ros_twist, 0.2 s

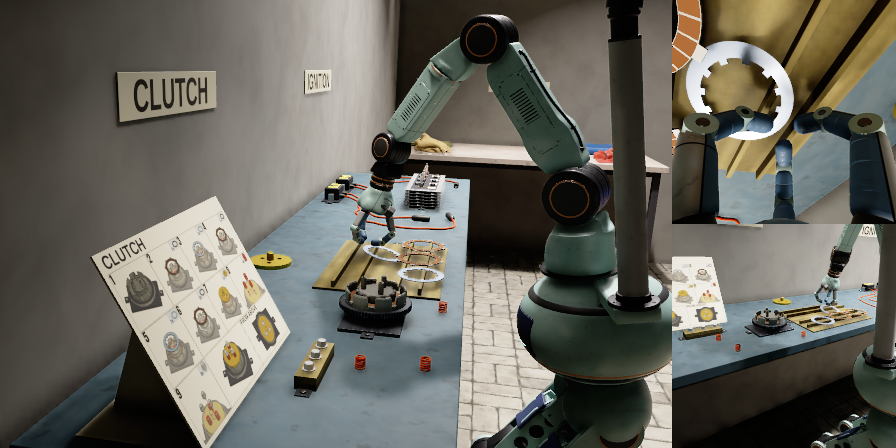R 427 -189 35, 22 -2 -98, 97 -8 22, 24, tips 0 -20 133, 17 10 132, -17 10 132. Base. Camera 290 1419 476, 13 -96 -24, -99 -14 3

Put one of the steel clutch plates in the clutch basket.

twist: {linear: {x: 0.014, y: 0.000, z: -0.056}, angular: {x: 0.00, y: 0.00, z: 0.00}}
gripper: {position: 0.024}
thumb: {thumb_x: 0.000, thumb_y: 0.000, thumb_z: 0.000}
index: {index_x: 0.000, index_y: 0.000, index_z: 0.000}
middle: {middle_x: 0.000, middle_y: 0.000, middle_z: 0.000}
cmd_vel: {linear: {x: 0.000, y: 0.000}, angular: {z: 0.00}}
